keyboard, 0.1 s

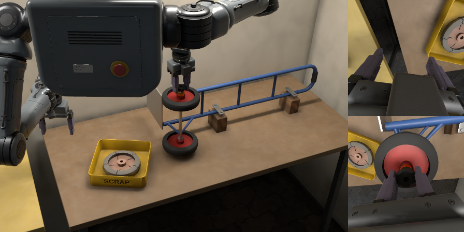R 30 932 1493, 0 100 0, 89 0 46, 38. L -426 1026 1347, 0 100 0, 100 0 -1, 94. Base. Camera 1242, 0 58 81, 100 0 0

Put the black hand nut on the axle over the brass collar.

R> e12 x10
